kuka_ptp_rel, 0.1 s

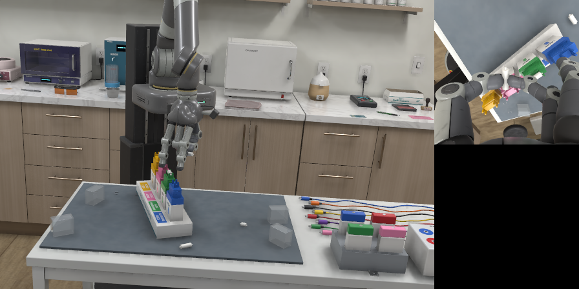R joints 15 23 -6 118 -4 43 20, 506 -155 199, 4 2 -100, 55 -84 1, 5, tips 0 -17 158, 30 95 177, 0 11 160, -30 95 177. Torso joints 891. Base. Camera 1775 -869 697, -80 52 -30, 53 85 6

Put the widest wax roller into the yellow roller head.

PTP_REL {A1 0.12, A2 -1.51, A3 -1.50, A4 2.28, A5 1.32, A6 -0.83, A7 3.63}
GRIP(0.0)
